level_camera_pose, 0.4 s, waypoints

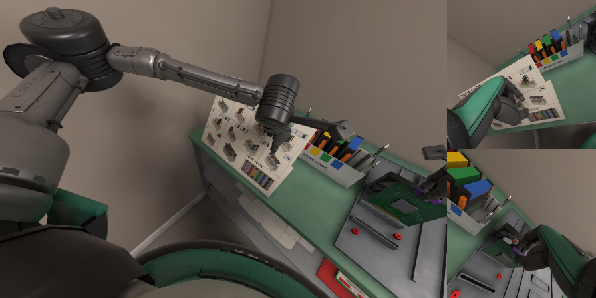R 539 382 161, 10 99 -10, 71 0 70, 3, tips 15 37 124, 23 56 126, 6 55 125, -10 40 58, -21 40 53. L 149 327 283, 0 100 0, -52 0 -85, 9, tips 15 -30 124, 15 -63 125, 7 -44 75, -10 -41 66, -22 -39 59. Base. Head 17 49. Camera 567, -1 77 64, 100 1 0
R635596290510599490571500570003t500500500i500500500m500500500r500500500l500500500 L537582321500600500448500415009t500500500i500500500m500500500r500500500l500500500 B500500500 E500500

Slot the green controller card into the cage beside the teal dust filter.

R635593291509599490571500570000t501512495i499493497m500494497r499502498l500501498 Lt500500501r500500499l500500499 E500499
